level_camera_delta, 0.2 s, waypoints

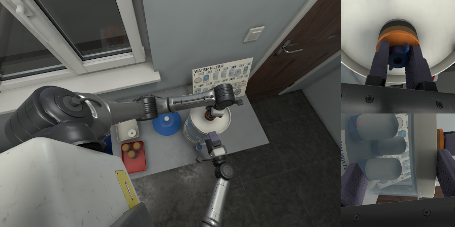R 208 763 158, -24 17 96, -4 -98 17, 94. L 209 685 273, 0 100 0, -9 0 -100, 25. Base. Head 60 69. Camera 1820, 0 93 36, 100 0 0

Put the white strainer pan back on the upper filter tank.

R499505498498500499500 L500500500500500500529 B500500500 E499500
